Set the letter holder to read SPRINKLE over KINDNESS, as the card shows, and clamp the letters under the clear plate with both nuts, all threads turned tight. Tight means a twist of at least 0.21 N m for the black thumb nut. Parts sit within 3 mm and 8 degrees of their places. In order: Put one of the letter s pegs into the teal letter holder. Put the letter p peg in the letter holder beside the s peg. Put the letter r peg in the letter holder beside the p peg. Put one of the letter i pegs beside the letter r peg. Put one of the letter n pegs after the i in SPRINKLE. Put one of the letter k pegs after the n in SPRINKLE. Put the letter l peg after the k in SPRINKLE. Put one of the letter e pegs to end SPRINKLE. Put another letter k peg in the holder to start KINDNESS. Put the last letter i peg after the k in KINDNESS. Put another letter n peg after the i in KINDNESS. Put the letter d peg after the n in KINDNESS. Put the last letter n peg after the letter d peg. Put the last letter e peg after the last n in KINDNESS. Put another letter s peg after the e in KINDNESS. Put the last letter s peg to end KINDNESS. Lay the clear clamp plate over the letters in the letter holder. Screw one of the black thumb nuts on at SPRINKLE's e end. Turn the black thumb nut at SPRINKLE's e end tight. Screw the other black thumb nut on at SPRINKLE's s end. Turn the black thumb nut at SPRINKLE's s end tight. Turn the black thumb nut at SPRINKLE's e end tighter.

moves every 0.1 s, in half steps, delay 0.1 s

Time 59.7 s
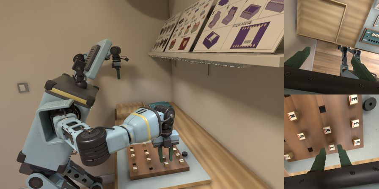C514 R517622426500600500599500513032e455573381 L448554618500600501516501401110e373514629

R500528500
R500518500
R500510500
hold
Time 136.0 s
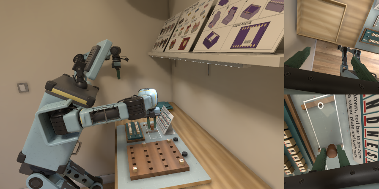C514 R507625525500600500599500513026e486566451 L448554618500600501516501401110e373514628

R500490500
R500470500
R494450501
R483434503e494460501 Le502500500
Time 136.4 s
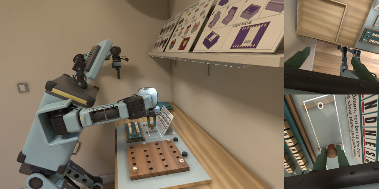C514 R507623525500600500599500513026e486564451 L448554618500600501516501401110e373515628

R457442505500498500500e494458501
R423466510500496500500e494470497
R403488513
R397500514498498502500
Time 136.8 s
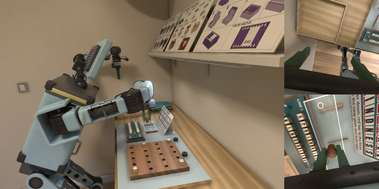C514 R495612527501600500599499514026e485556451 L448554618500600501516501401110e373515628

R411502512500498502500
R434504508
R461502504
R483500503
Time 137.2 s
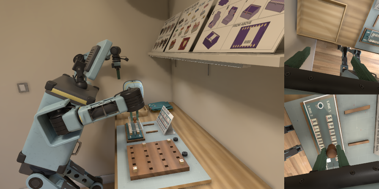C514 R477612529500600500599500515026e484556453 L448554618500600501516501401110e373515628

hold
hold
hold
R502504498500502500500e498492498
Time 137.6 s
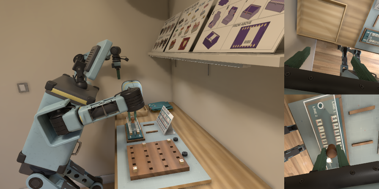C514 R476612529500600500599500515026e484556453 L448554618500600501516501401110e373515628

R502508500500504500500e499498504
R502510500e501506504
R500514500e501508504
R500518500e502510502
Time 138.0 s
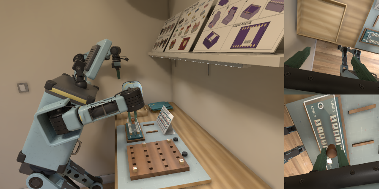C514 R477614529500600500599500513026e484556453 L448554618500600501516501401110e373514629

R500522500e502510500
R500518500
R500512500500500500517
R500506500
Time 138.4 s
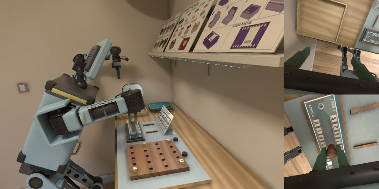C514 R477618529500600500599500513036e485558453 L448554618500600501516501401110e373514628

hold
hold
R500500500500492500500
R500500500500454500500
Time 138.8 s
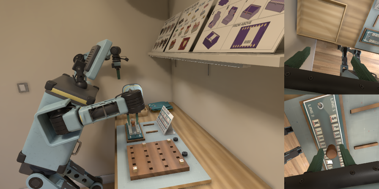C514 R477619529500600500599500516043e485558453 L448554618500600501516501401110e373514629

R500498500500420500500
R500482500500440500497
R503468496500478500500e497482493
R517468481500484500500e498480477
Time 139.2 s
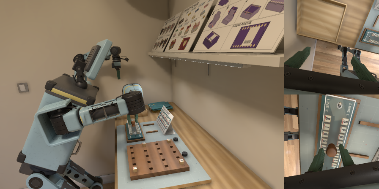C514 R477615529500600500585500553040e485558453 L448554618500600501516501401110e373515628

R535476459500474500500e501494458
R555488438500470500500e500500435
R565496423500470500500
R570498420500468500500
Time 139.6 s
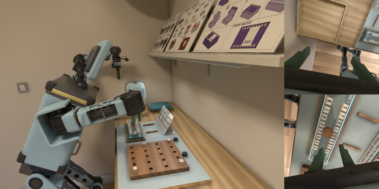C514 R487612516500600500572500570040e485558440 L448554618500600501516501401110e374515628

R570498420500468498500
R570502418500468500500
R570502418500468500500e488508439
R572500418500470500500e485504443
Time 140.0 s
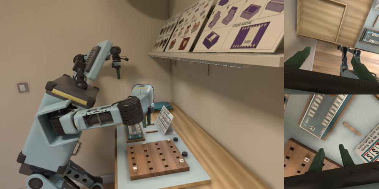C514 R503612498500600500553500585040e483561424 L448554618500600501516501401110e373515628

R572500420500468498500e486508449
R570502420498468498500e487508457
R570500418498468500500
R570500418500468500500
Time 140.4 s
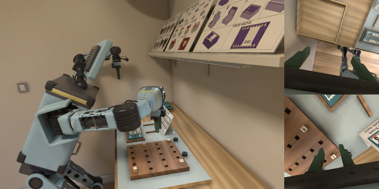C514 R518612480500600500531500595040e480563415 L448554618500600501516501401110e373515628

R570502418500468500500
R570504420500468498500
R570510420500468498500e492504485
R567522424498468500500
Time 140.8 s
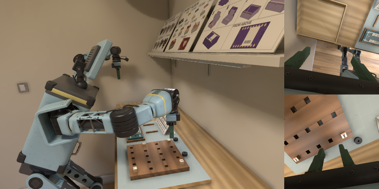C514 R534613462500600501507499600040e478565410 L448554618500600501516501401110e373514629

R559532433498468500500
R540540456500468498500
R520538479500470498500
R505522493498482500500
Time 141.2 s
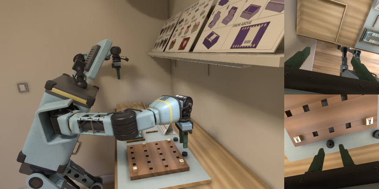C514 R543621451500600500483500599040e478569410 L448554618500600501516501401110e373514629

hold
R500500502500500498500
hold
hold
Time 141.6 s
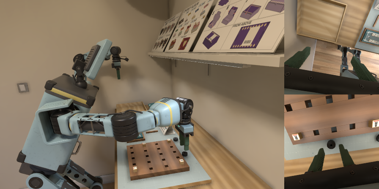C514 R543621451500600500481500598040e478570410 L448554618500600501516501401110e373514629

R502530498
R502556498
R500552498
R500530498
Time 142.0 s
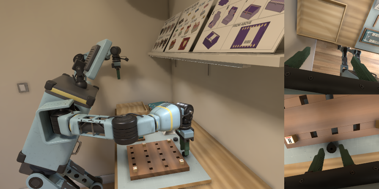C514 R543630451500600500481500598040e478574410 L448554618500600501516501401110e373514629

R500514500
hold
hold
R500500500500500500481
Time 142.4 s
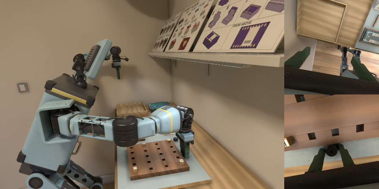C514 R543632451500600500481500598040e478575410 L448554618500600501516501401110e373514629

hold
hold
hold
R500496500
R500484500500500500492
